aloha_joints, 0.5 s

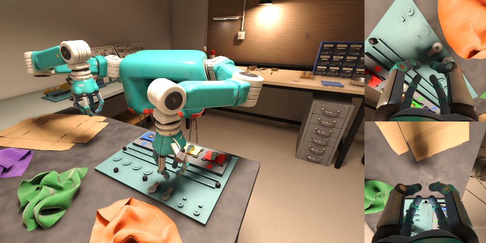R joints 93 58 -59 114 104 -101 -40, 409 -175 942, 1 -1 -100, -47 88 -1, 23, tips 0 -19 123, 19 0 123, 0 18 123, -19 0 124. L joints 88 41 -62 69 -93 99 34, 581 188 871, -1 -1 -100, 98 -20 -1, 28, tips 0 21 124, 21 0 123, 0 -21 123, -21 0 123. Torso joints 305. Base. Camera 954 319 1221, -86 -22 -46, -23 97 -3
[1.535, 0.708, -1.074, 1.196, -1.625, 1.725, 0.593, 0.23, 0.000, 0.021, 0.124, 0.021, 0.000, 0.123, 0.000, -0.021, 0.123, -0.021, 0.000, 0.123, 1.616, 1.004, -1.029, 1.981, 1.817, -1.764, -0.696, 0.19, 0.000, -0.019, 0.123, 0.019, 0.000, 0.123, 0.000, 0.018, 0.123, -0.019, 0.000, 0.124, 0.305, 0.000, 0.000, 0.000]

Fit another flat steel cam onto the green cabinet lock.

[1.568, 0.549, -1.107, 0.855, -1.679, 1.663, 1.071, 0.22, 0.000, 0.021, 0.124, 0.021, 0.000, 0.123, 0.000, -0.021, 0.123, -0.022, 0.000, 0.123, 1.616, 1.003, -1.029, 1.981, 1.817, -1.764, -0.696, 0.19, 0.000, -0.018, 0.123, 0.019, 0.000, 0.123, 0.000, 0.018, 0.123, -0.019, 0.000, 0.123, 0.305, 0.000, 0.000, 0.000]
